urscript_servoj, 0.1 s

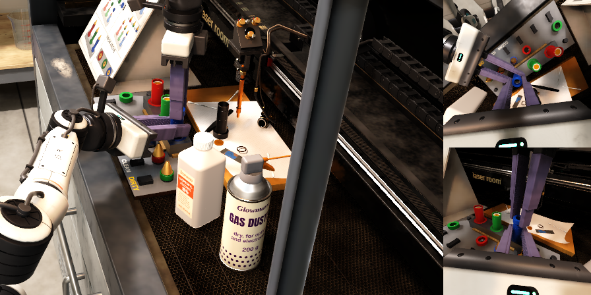R joints 67 3 -98 94 -5 -48 -98, 501 237 57, 66 68 -32, 72 -70 0, 24. L joints 104 44 -101 92 -80 88 42, 500 235 99, 1 0 -100, 9 100 0, 27. Torso joints 285. Base. Camera 559 -793 726, 2 82 -57, 100 3 8
servoj([1.1620, 0.0491, -1.7067, 1.6359, -0.0882, -0.8399, -1.7038]) # right
rq_move(208) # right
servoj([1.8109, 0.7690, -1.7566, 1.6102, -1.4010, 1.5406, 0.7289]) # left
rq_move(202) # left
set_torso([0.285])
set_base([0.000, 0.000, 0.0000])

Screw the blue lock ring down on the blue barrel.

servoj([1.1669, 0.0486, -1.7068, 1.6368, -0.0775, -0.8420, -1.7082]) # right
rq_move(235) # right
servoj([1.8111, 0.7712, -1.7545, 1.6171, -1.4056, 1.5432, 0.2368]) # left
rq_move(218) # left
set_base([0.000, 0.000, 0.0001])
